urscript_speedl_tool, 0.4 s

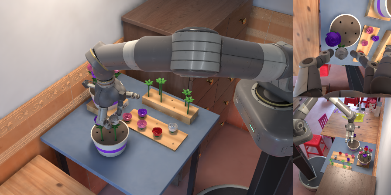R -123 840 869, 6 100 7, 47 -9 88, 50, tips 0 -38 175, 30 124 157, 0 36 178, -30 124 157. Base. Camera 1827, 0 65 76, 100 0 0

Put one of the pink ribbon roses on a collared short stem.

speedl(in_tool([0.001, 0.015, -0.104, 0.00, 0.00, 0.04]), a=5)
rq_move(172)
set_thumb([0.000, 0.000, 0.000])
set_index([0.000, 0.000, 0.000])
set_middle([0.000, 0.000, 0.000])
set_ring([0.000, 0.000, 0.000])
set_base([0.000, 0.000, 0.000])
